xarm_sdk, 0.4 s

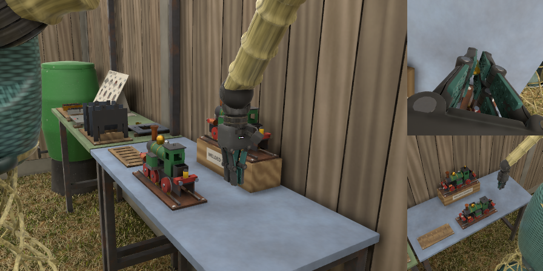R 565 -345 126, 1 -1 -100, -96 28 -1, 8. Base. Camera -166 -903 484, 71 65 -26, 68 -73 2
arm.set_servo_cartesian([564.5, -345.4, 125.6, -179.3, -0.1, -106.5])
arm.set_gripper_position(57)
base.move(0.0, 0.0, 0.0)

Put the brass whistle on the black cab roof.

arm.set_servo_cartesian([563.9, -254.6, 169.4, -179.5, 0.1, -106.5])
arm.set_gripper_position(0)
